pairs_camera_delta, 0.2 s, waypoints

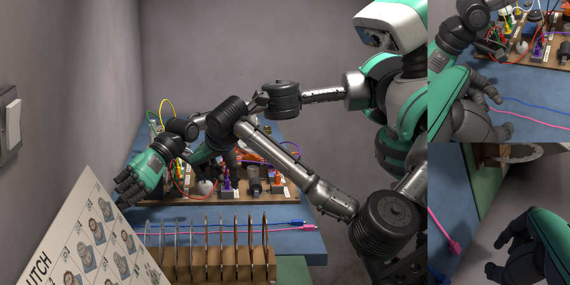R -206 136 1349, -75 64 17, 3 29 -96, 11, tips 15 28 124, 15 65 125, 7 43 74, -10 40 66, -21 39 59. L 27 79 1296, 30 81 50, 64 22 -74, 17, tips 15 -25 124, 15 -69 125, 6 -44 74, -10 -40 66, -22 -39 60. Base. Camera 591, -2 -96 -29

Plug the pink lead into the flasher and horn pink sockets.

R: position x=+0 y=+4 z=+1 grip=-1 thumb thumb_x=+0 thumb_y=+0 thumb_z=+0 index index_x=+0 index_y=+0 index_z=-1 middle middle_x=+0 middle_y=+1 middle_z=+0 ring ring_x=+0 ring_y=+0 ring_z=+0 little little_x=+0 little_y=+0 little_z=-1 | L: position x=+1 y=+3 z=+1 rotation rx=-0.5 ry=+0.5 rz=+0.2 grip=+1 thumb thumb_x=+0 thumb_y=+0 thumb_z=+0 index index_x=+0 index_y=+0 index_z=+0 middle middle_x=+0 middle_y=+1 middle_z=+0 ring ring_x=+0 ring_y=+0 ring_z=+0 little little_x=+0 little_y=+0 little_z=+0 | base forward=+0 left=+0 turn_left=+0.0
